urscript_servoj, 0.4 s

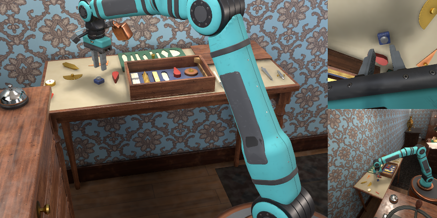R joints -16 23 83 0 74 86, 848 223 74, 0 0 -100, 94 34 0, 32. Camera -411 651 688, 74 -42 -53, -50 -87 -2
servoj([-0.2768, 0.4014, 1.4475, -0.0045, 1.2861, 1.5035])
rq_move(180)

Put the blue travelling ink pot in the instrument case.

servoj([-0.2881, 0.4205, 1.4584, -0.0046, 1.2531, 1.5468])
